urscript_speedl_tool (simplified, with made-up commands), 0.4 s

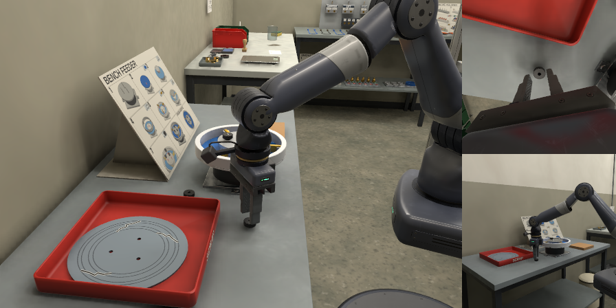R 46 444 665, 0 100 0, -39 0 92, 33. Camera 479, 1 42 91, 100 -1 0

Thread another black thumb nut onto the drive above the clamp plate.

speedl(in_tool([-0.001, 0.001, 0.006, 0.00, 0.00, 0.00]), a=5)
rq_move(178)
